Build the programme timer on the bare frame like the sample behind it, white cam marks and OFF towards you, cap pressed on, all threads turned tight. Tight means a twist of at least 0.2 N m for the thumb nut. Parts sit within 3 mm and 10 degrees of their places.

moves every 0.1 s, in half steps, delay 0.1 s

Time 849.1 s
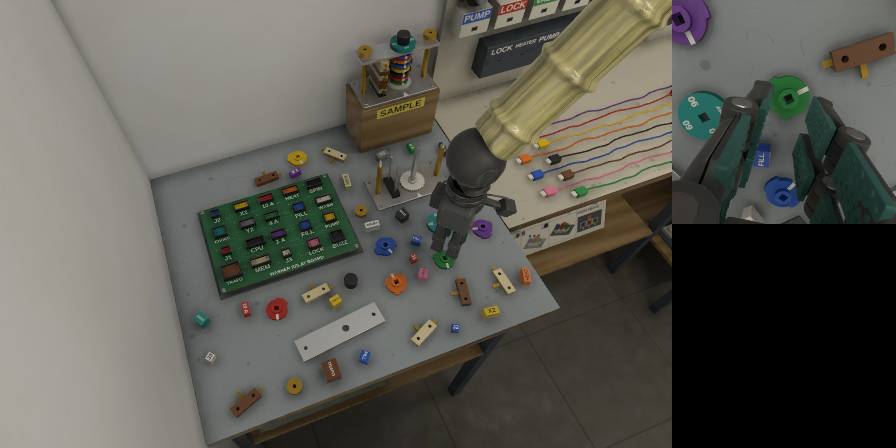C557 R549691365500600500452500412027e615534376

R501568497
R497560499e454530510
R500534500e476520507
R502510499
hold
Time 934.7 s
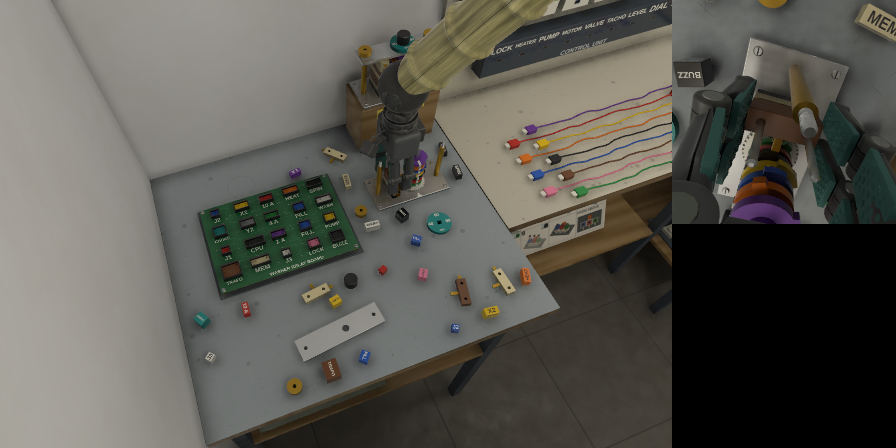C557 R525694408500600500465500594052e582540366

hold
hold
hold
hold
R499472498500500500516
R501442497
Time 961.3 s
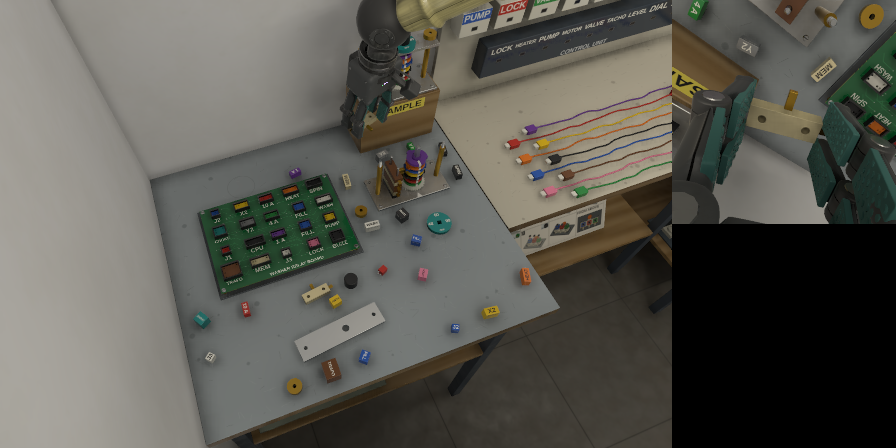C557 R513667418488599509443500418051e620548386

R537518472500416500500e572544533
R538520471500416500500e565544531
R537524469497418499500e558548528
R534528472497422499500e549548525
R527530479500438500500e534540518
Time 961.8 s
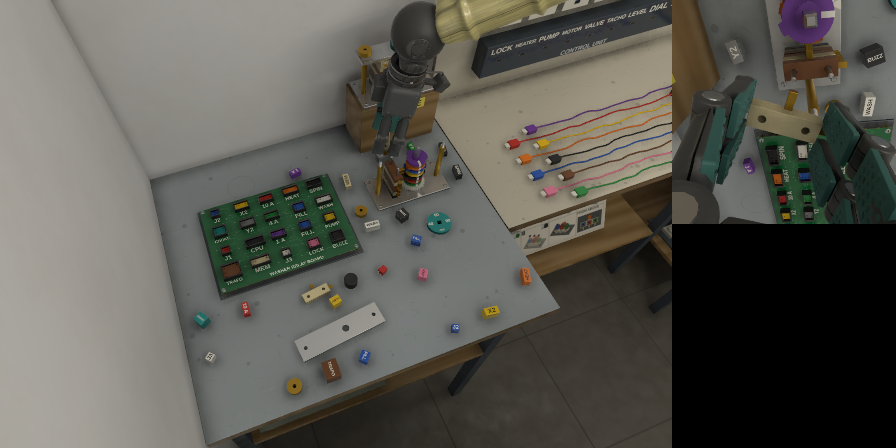C557 R523673410485599497518500402051e637561394

R517526486500460500500
R508516490500480500500
hold
hold
hold
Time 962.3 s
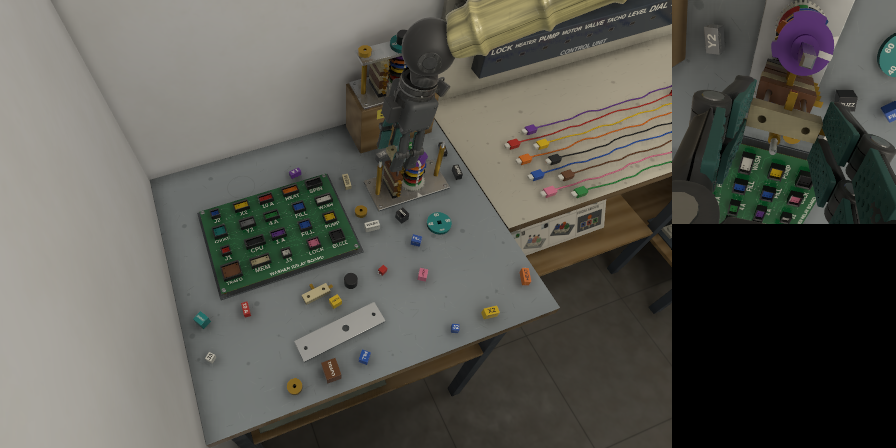C557 R526677408486599495536500407051e639564396

R500506500501498497500
R500514500501498494500
R499520498
R499520498
R500512500
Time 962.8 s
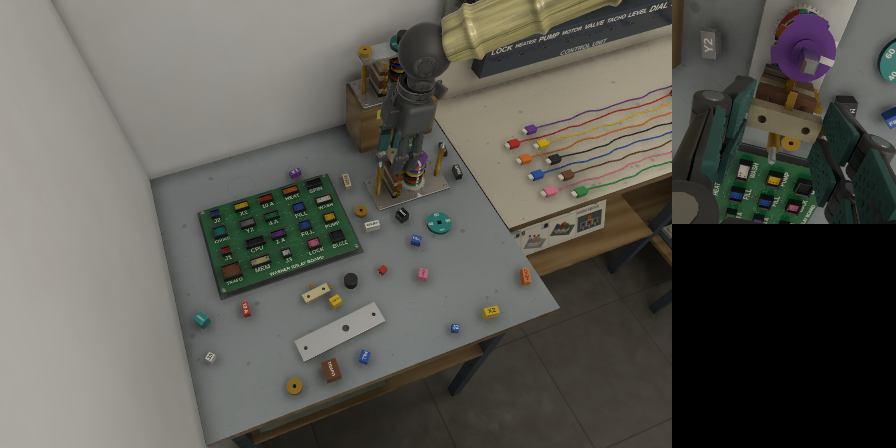C557 R526681408489599495537500407051e636565396

R500504500
hold
hold
R499512498
R499524498
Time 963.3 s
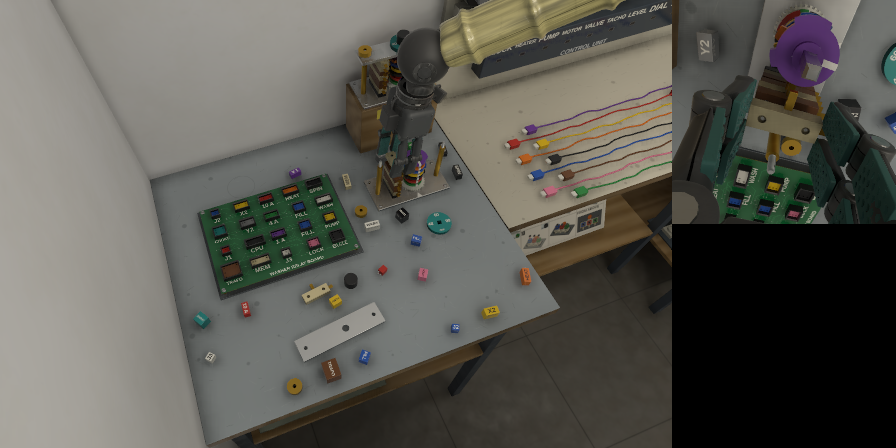C557 R526683408488599495537500407051e635566397

R499518498
hold
hold
hold
R500500500500500500510
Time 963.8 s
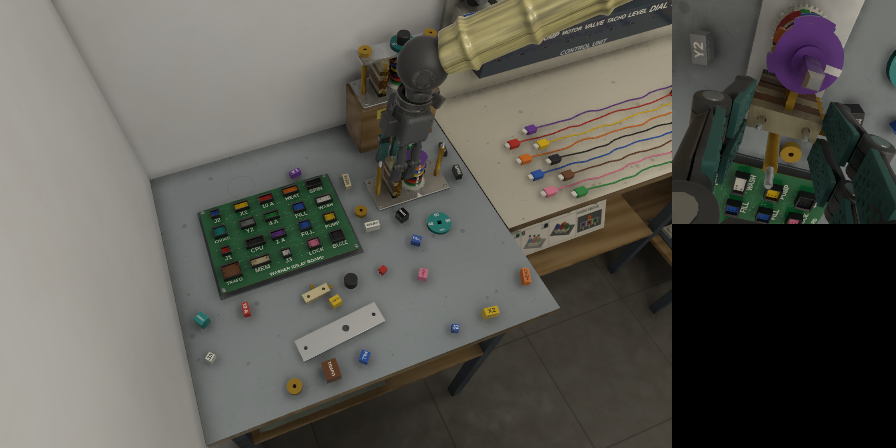C557 R526685408488599495537500407051e635567397

R500500500500500500509
hold
hold
hold
hold
R498472497500498500516e511494498
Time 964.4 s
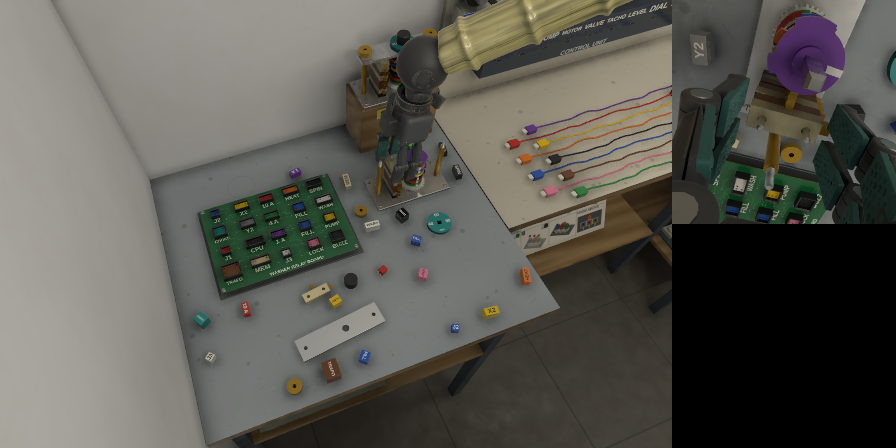C557 R526685408488599495537500407060e635567397

R492446488500492500500e513484494
R474442459502470499500e492478491
R454454427502446496500e460482491
R436480403504428495500e432494493
R429508394504418495500e411506494
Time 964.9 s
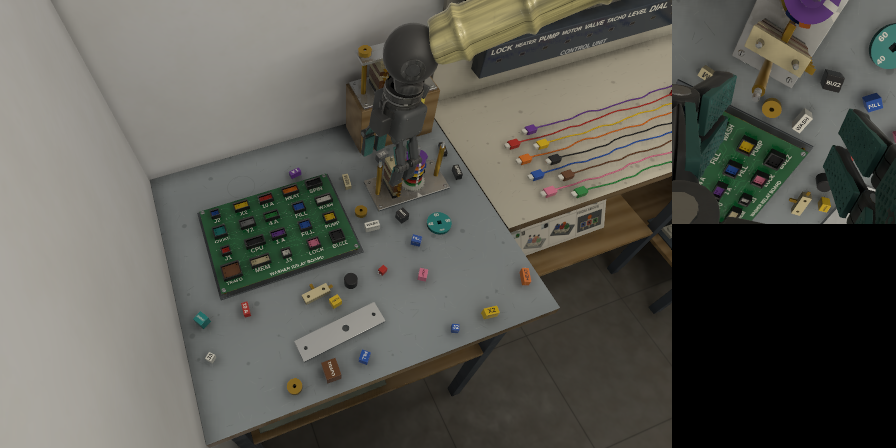C557 R516673394493600494569500427076e628563395

R429526391505416497500e401514491
R429534391505416497500e396518487
R431540392506416498500e397522484
R431544392504418499500e397528481
R434546397504422502500e399532477
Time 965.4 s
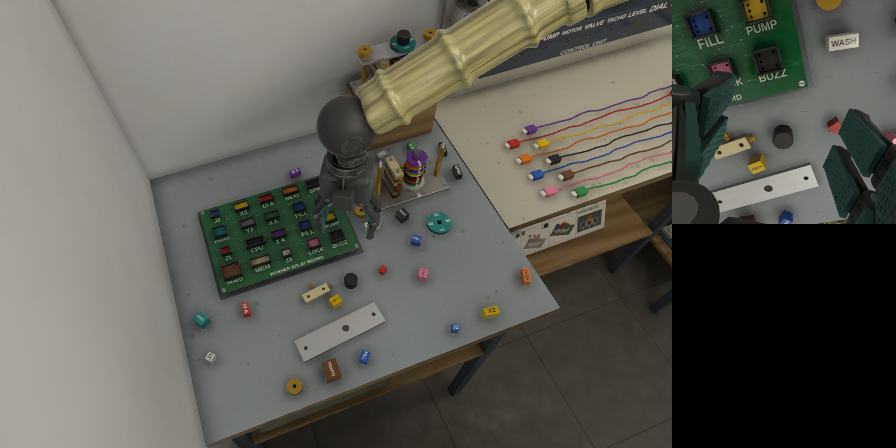C557 R495684361501600497600499507076e599568390

R438544407504428502500e410530475
R453536428504444502500e432524479
R470524453502464503500e457518486
R487510477499482503500
hold
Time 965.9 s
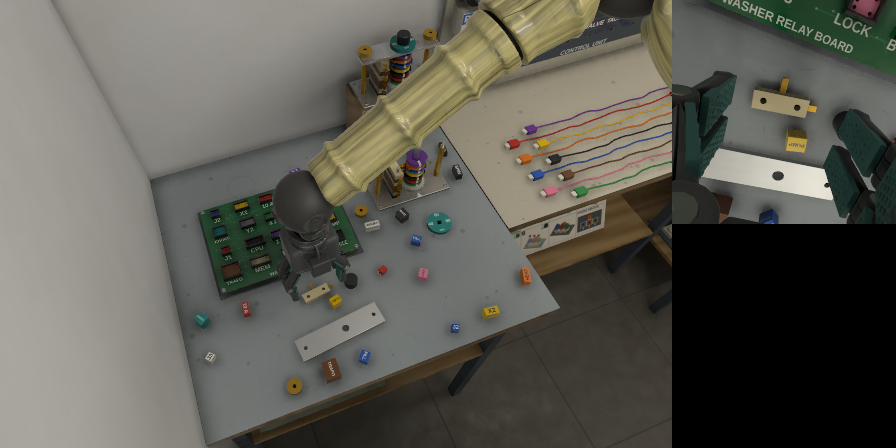C557 R486692347500600500590500544076e582574385

hold
hold
R499500498500500500460
R500500500500500500460
R500500500500500500460
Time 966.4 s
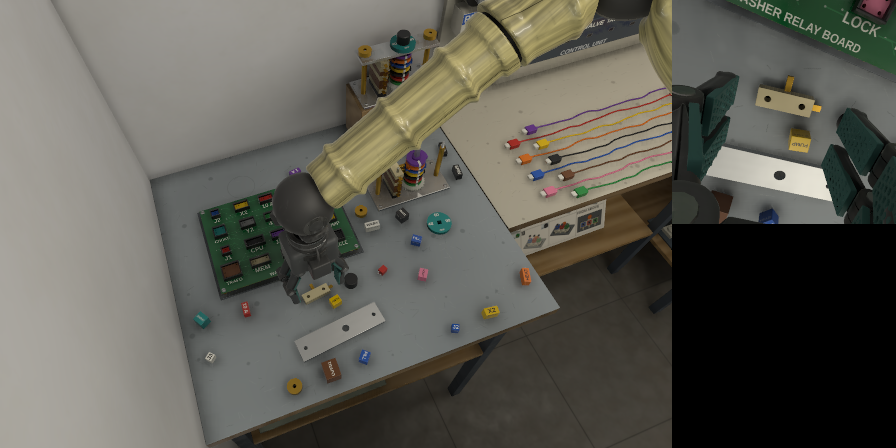C557 R486692347500600500590500544040e582574386

R500498500500500500460
R500498500500500500466
hold
hold
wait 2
R498502501500496500500
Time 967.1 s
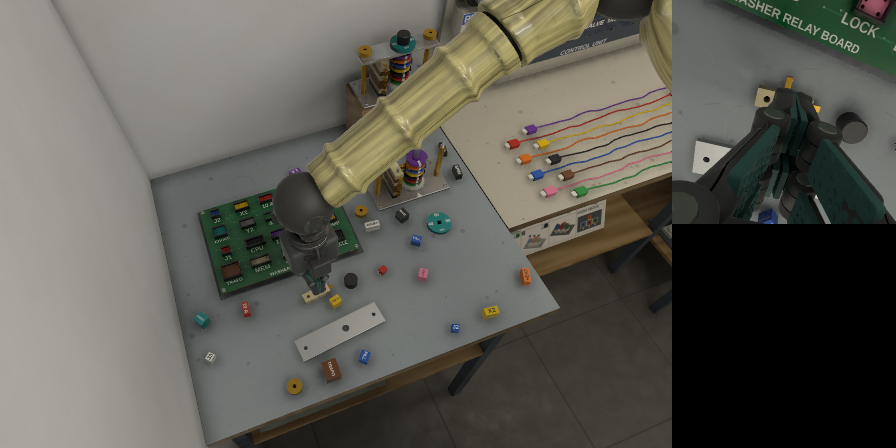C557 R486691347500600500590500544000e582574386

R498510504500490500500
R498534504
R498554501e484532501
R499550498e487530502
R502532499e491520501
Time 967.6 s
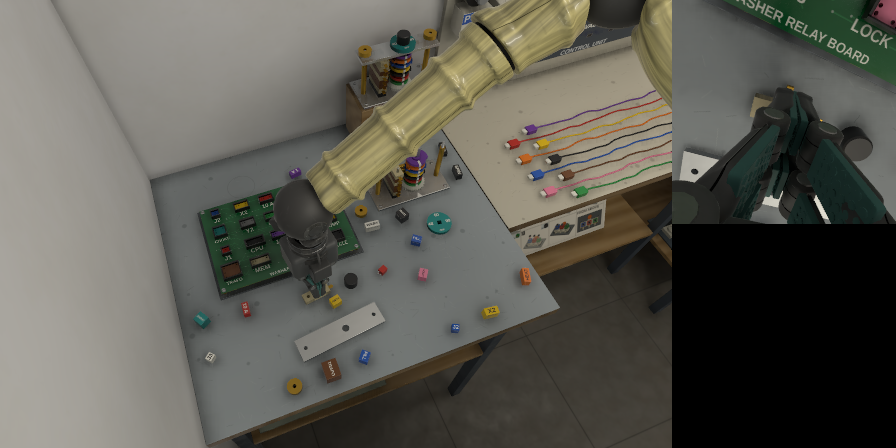C557 R485701348500600500588500548000e580580386

R502512499
hold
R496504505
R494504512
hold
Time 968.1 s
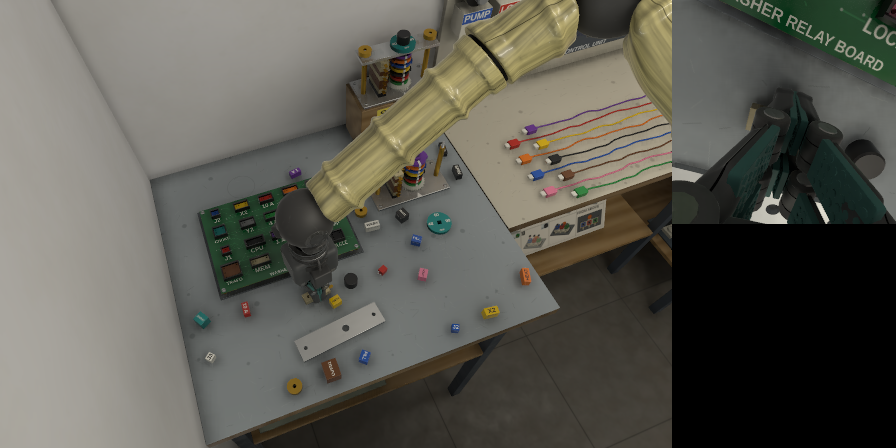C557 R485702348500600500587500548000e579581386

R498500504
R498480501
R500458500
R504448495e513472498
R504454492500498500540e514478500
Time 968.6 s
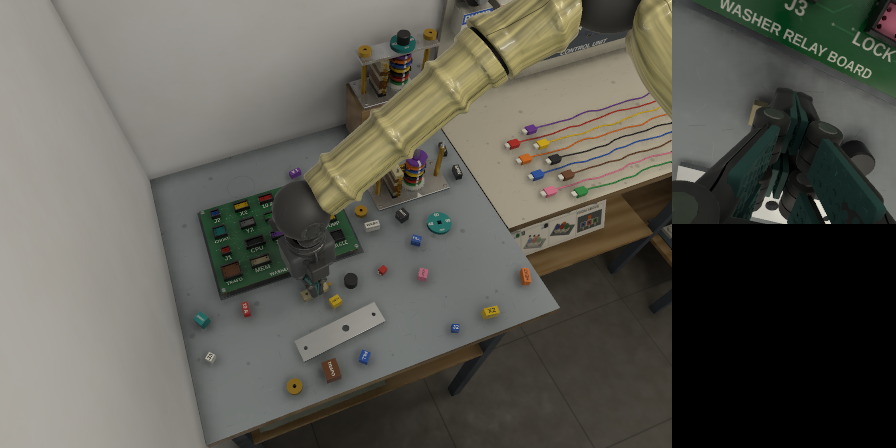C557 R485696349500600500588500548000e581576386

R501474494500498500540e506486498
R499492498500500500540e502496499
R500498500500500500540
R500498500500500500534
hold
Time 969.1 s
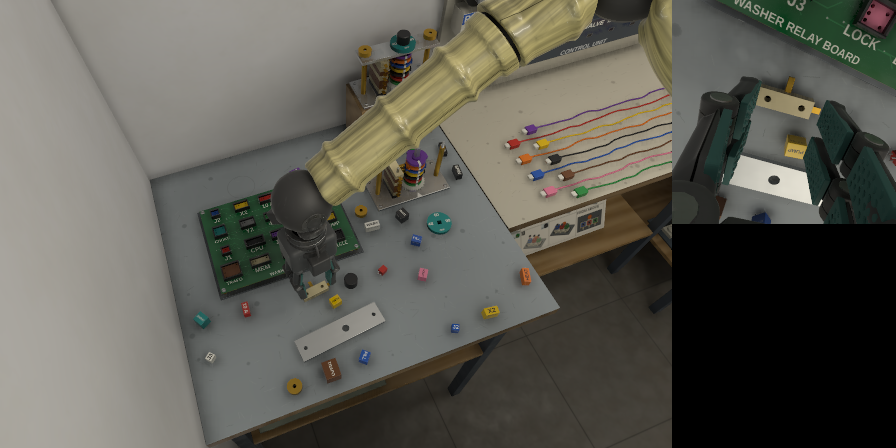C557 R485691348500600500587500549065e583574386

hold
hold
hold
hold
R502526499500500500485
R502552496
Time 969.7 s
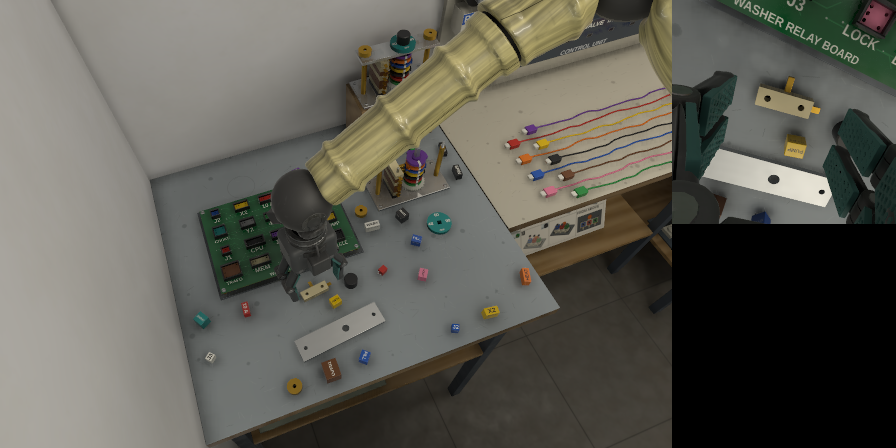C557 R486695348500600500587500549062e582575386

R501560497e482534503
R500550500e485532503
R502528499e491518501
hold
hold
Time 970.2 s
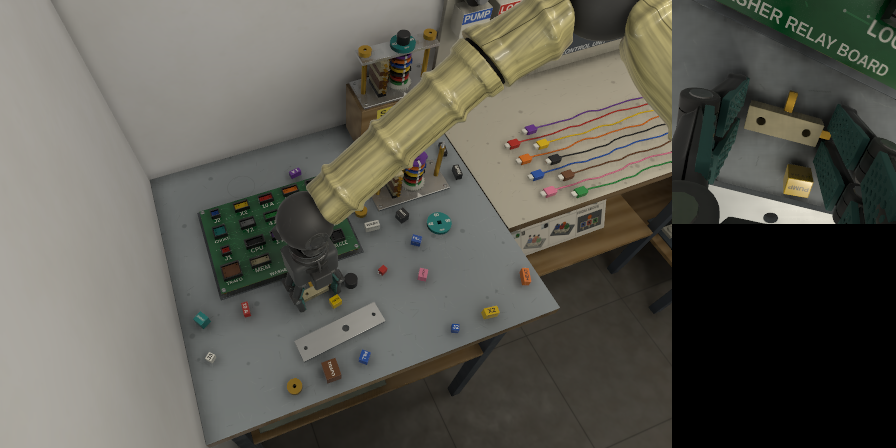C557 R486704348500600500587500549061e579581386

hold
R500500500500500500483
hold
hold
hold
hold
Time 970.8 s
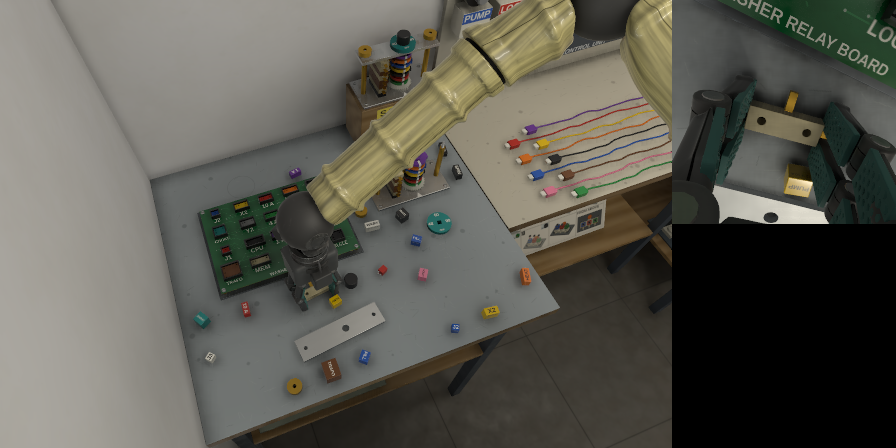C557 R486704348500600500587500549051e579581386

hold
R499500498500500500490
hold
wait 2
R500476500
R500450500
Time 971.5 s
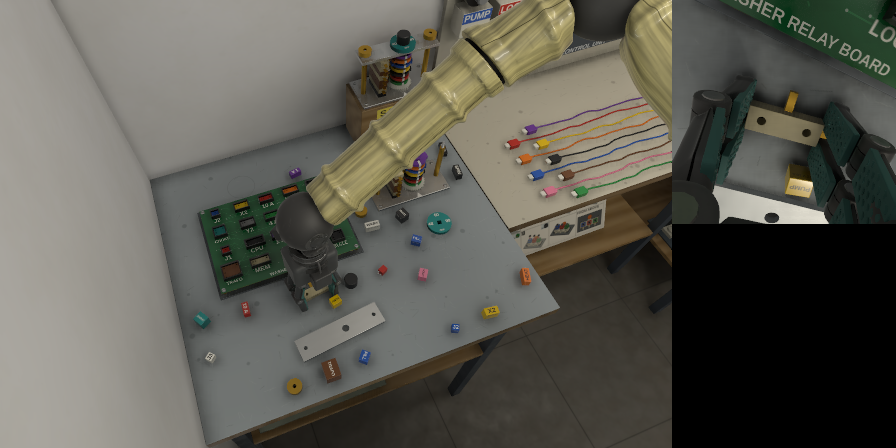C557 R485702348500600500587500549051e579580386

R501430502e522464500
R506424505502506499500e530462501
R519430531500524500500
R536440555499546498500
R551452577499564498500e573464518
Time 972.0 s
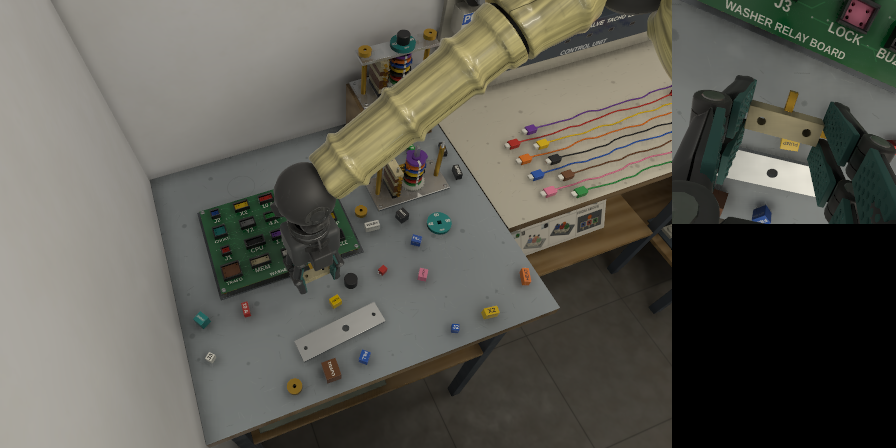C557 R490684354500600500595500532051e590569387

R560462590500574500500e581468519
R564470597502578499500e582472516
R565474598501582497500e577474513
R564478599501582497500e574476509
R563480598502580499500e571480507
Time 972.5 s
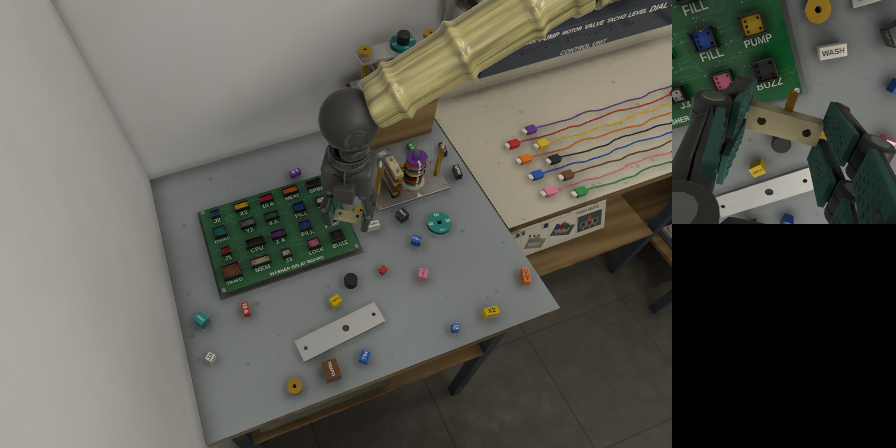C557 R507675381500600499591500458051e612561392

R564484597502580499500e567484505
R564488597502580499500e561486504
R559494588502574499500e553490502
R548500574502562499500e536496502
R530518543502536499500
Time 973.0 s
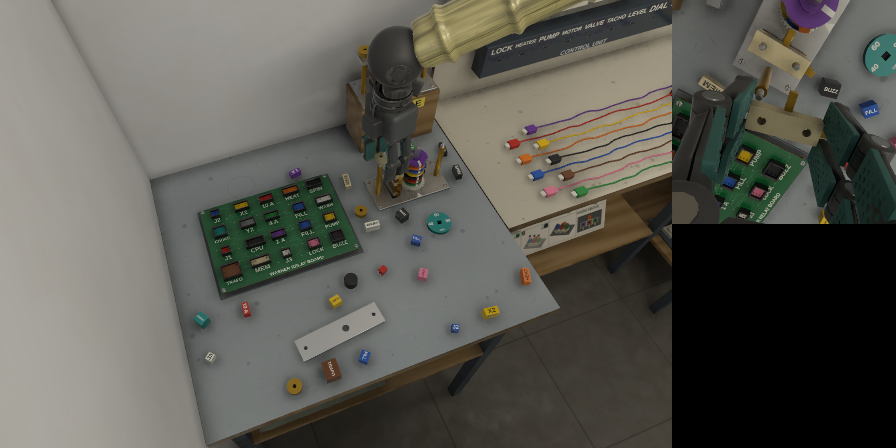C557 R524673405500600499542500409051e629559393

R510528518502514499500
R499520503
R499506498
R501500497500500500500
hold
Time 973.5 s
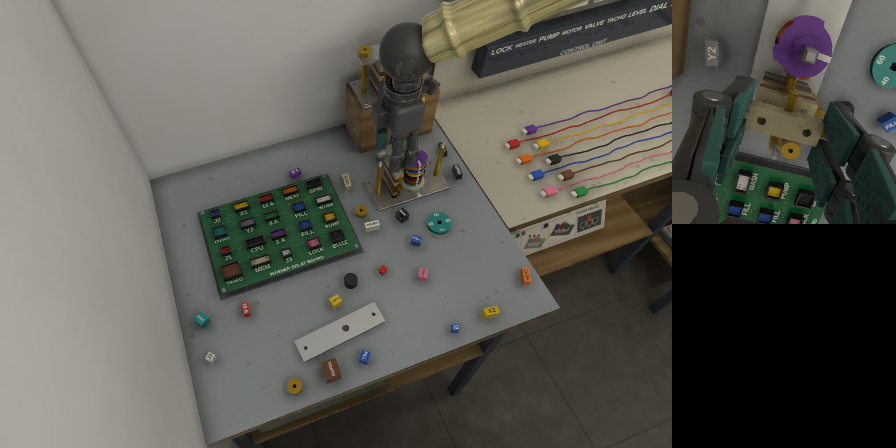C557 R525677408500600500536500407051e628560394

R499502498
R499508498
R502516499
R502526499
R499530498
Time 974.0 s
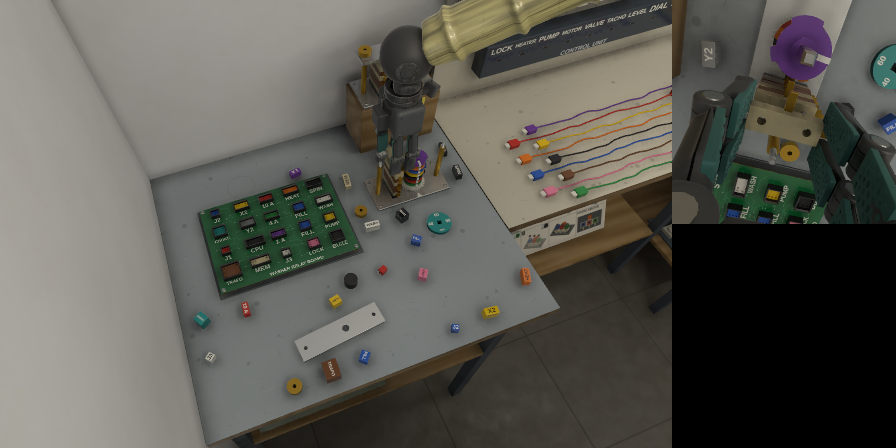C557 R525680408500600500536500407051e627561394

R499518498
hold
R501498497
hold
R500500500500500500510
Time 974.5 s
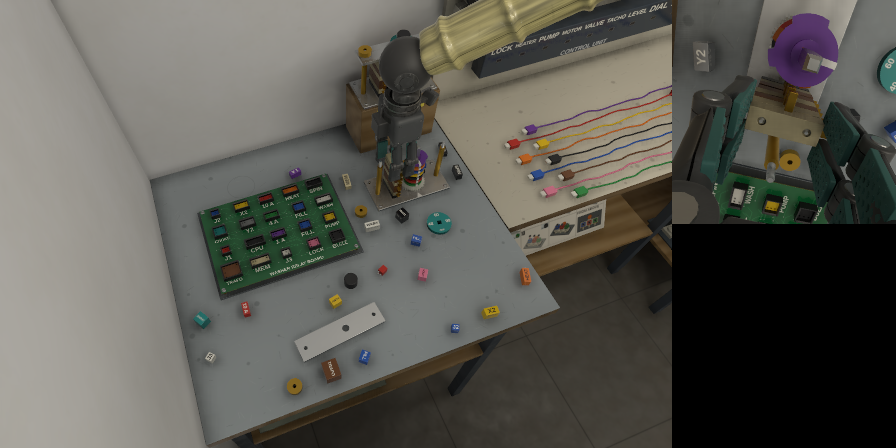C557 R525683408500600500536500407051e626562394

R500500500500500500509
hold
R499498498
hold
hold
hold
